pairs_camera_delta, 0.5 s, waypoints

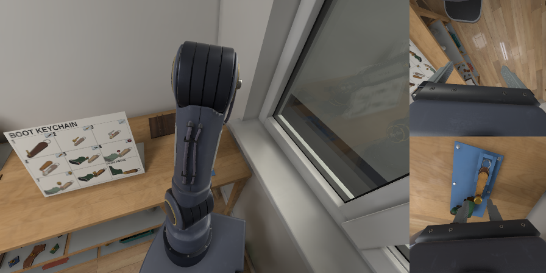R -14 70 732, -1 63 77, 81 -45 38, 41. L -457 306 69, 0 63 77, -22 75 -62, 110. Base. Head -77 51. Camera 700, 0 -63 -77

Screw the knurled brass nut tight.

R: position x=-7 y=-59 z=-30 rotation rx=+0.0 ry=+0.2 rz=+0.1 | L: position x=+0 y=+1 z=-1 rotation rx=+0.1 ry=+0.0 rz=+0.0 | base forward=+0 left=+0 turn_left=+0.1 | head pan=+0.1 tilt=+0.0
